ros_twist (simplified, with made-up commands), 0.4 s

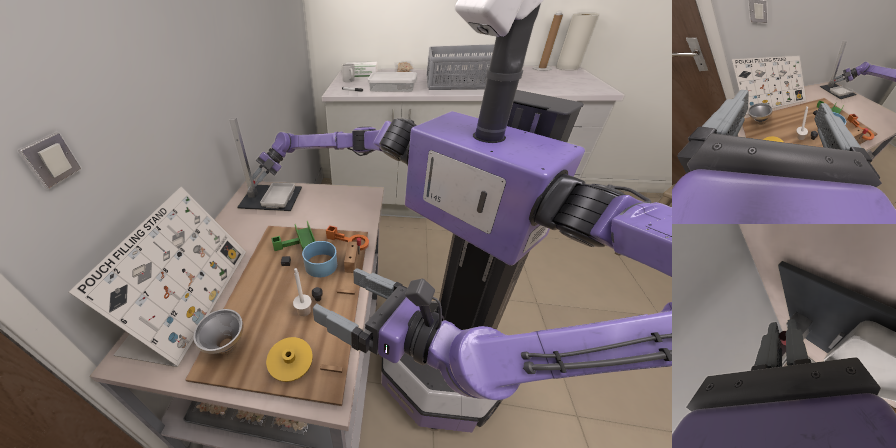R 342 -785 55, 82 -3 -57, -47 52 -71, 13. L 546 80 306, 27 -96 -7, -96 -26 -14, 94. Base. Camera 733 351 710, -45 -65 -62, -79 61 -6

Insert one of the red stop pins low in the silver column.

right_twist: {linear: {x: 0.002, y: 0.000, z: 0.001}, angular: {x: 0.02, y: -0.01, z: 0.00}}
right_gripper: {position: 0.026}
left_twist: {linear: {x: 0.000, y: 0.000, z: 0.000}, angular: {x: 0.00, y: 0.00, z: 0.00}}
left_gripper: {position: 0.094}
cmd_vel: {linear: {x: 0.000, y: 0.000}, angular: {z: 0.000}}
